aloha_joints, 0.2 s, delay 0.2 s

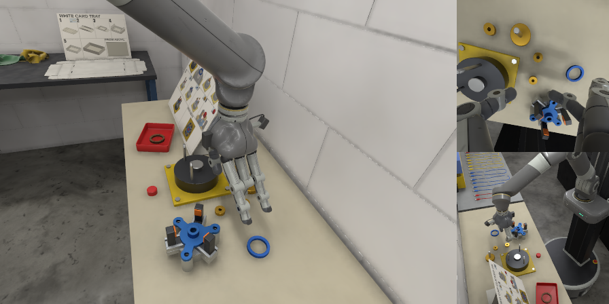R joints -9 34 -20 94 -4 64 64, 634 -65 113, -1 0 -100, -14 -99 0, 60, tips 0 -43 166, 30 116 165, 0 40 168, -30 124 157. Torso joints 755. Camera 337 -386 523, 54 59 -60, 77 -64 7
[-0.151, 0.597, -0.354, 1.647, -0.064, 1.112, 1.118, 0.39, 0.000, -0.043, 0.166, 0.030, 0.116, 0.165, 0.000, 0.040, 0.168, -0.030, 0.124, 0.157, 0.755]

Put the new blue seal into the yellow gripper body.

[0.024, 0.669, -0.344, 1.611, -0.005, 1.070, 0.952, 0.39, 0.000, -0.043, 0.166, 0.030, 0.124, 0.158, 0.000, 0.040, 0.168, -0.030, 0.124, 0.158, 0.755]
